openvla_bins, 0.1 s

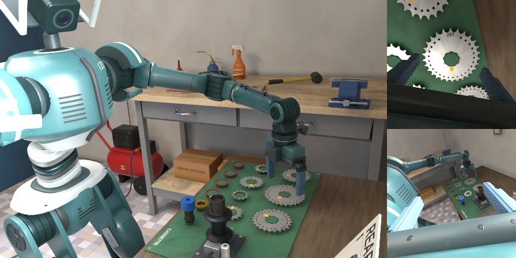R -285 -27 578, 74 -9 67, 67 26 -70, 110. L 255 149 981, 8 94 33, 45 26 -86, 110. Base. Camera 536, -7 -94 -33

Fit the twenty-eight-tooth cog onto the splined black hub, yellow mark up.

128 128 128 128 128 128 255 128 130 128 128 128 128 255 128 128 128
